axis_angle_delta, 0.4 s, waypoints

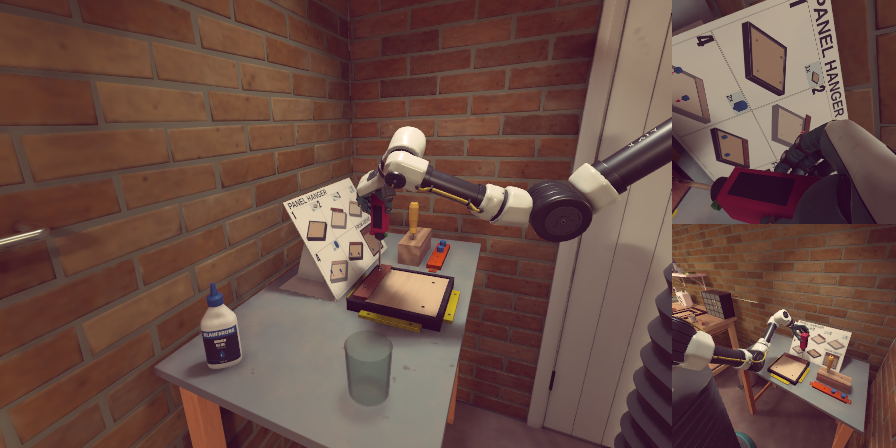R 571 -462 221, -22 -54 -81, 94 -35 -2, 35, tips 14 20 124, 21 70 125, 4 70 125, -12 70 121, -28 69 110. Base. Camera 578 384 448, 12 -95 -30, -99 -12 -4

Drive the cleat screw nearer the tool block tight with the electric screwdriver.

position: -0.1 0.0 -0.4; rotation: 0.57 0.80 -0.17 0.4; gripper: 2.1; thumb: 0.2 4.5 -1.8; index: -0.1 -2.4 -0.8; middle: 0.1 -1.2 -0.4; ring: 0.0 -0.5 -0.2; little: 0.0 -0.2 -0.1
base: 0.0 0.0 0.0
